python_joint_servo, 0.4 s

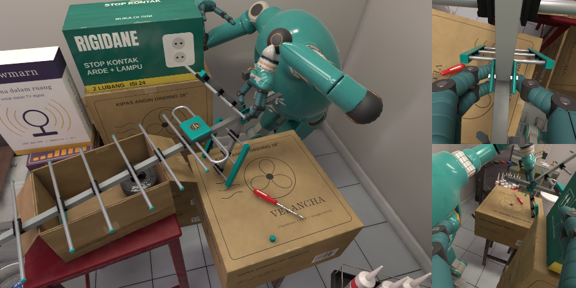R joints 73 32 13 123 117 -93 67, 330 -62 365, -25 93 -27, 91 32 26, 126, tips 0 -75 146, 12 74 147, -12 74 147. L joints -21 99 81 135 -85 101 -25, 356 395 269, 46 22 -86, 33 -94 -7, 20, tips 0 17 144, 12 -19 146, -12 -20 146. Torso joints 415. Camera 611 1052 865, -16 -66 -73, -97 24 0
right.servo_j([1.267, 0.555, 0.230, 2.148, 2.048, -1.629, 1.172])
right.gripper.move(0.126)
right.move_thumb(0.000, -0.075, 0.146)
right.move_index(0.012, 0.074, 0.147)
right.move_middle(-0.012, 0.074, 0.147)
left.servo_j([-0.368, 1.728, 1.419, 2.350, -1.486, 1.764, -0.437])
left.gripper.move(0.020)
left.move_thumb(0.000, 0.017, 0.144)
left.move_index(0.012, -0.019, 0.146)
left.move_middle(-0.012, -0.020, 0.146)
torso.move(0.415)

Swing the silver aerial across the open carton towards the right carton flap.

right.servo_j([1.270, 0.554, 0.228, 2.145, 2.045, -1.629, 1.171])
left.servo_j([-0.375, 1.718, 1.403, 2.361, -1.498, 1.751, -0.434])
left.gripper.move(0.005)
left.move_thumb(0.000, -0.010, 0.130)
left.move_index(0.012, 0.005, 0.136)
left.move_middle(-0.012, 0.005, 0.135)
